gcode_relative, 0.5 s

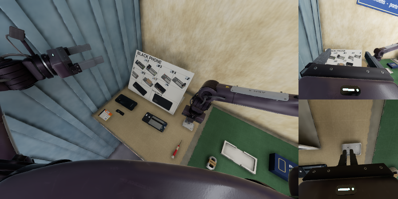R 427 -211 892, 0 0 -100, -47 -89 0, 9. L 460 236 1304, 69 -72 -7, -71 -70 7, 110. Base. Head 5 54. Camera 128 7 1511, 58 5 -81, 9 -100 0

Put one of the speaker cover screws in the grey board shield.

T1 G91 G1 X3.7 Y-2.7 Z-18.4 A0.0 B0.0 C0.0 S9.7
